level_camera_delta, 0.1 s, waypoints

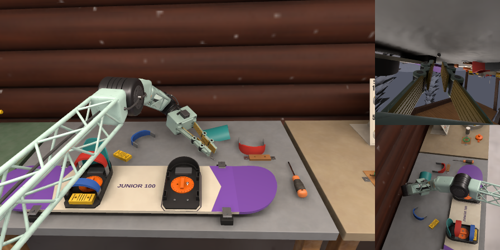R 73 673 929, 60 31 -74, 77 0 63, 21. Camera 717, -2 51 86, 100 3 0

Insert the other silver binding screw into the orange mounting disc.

R499513500500500500500
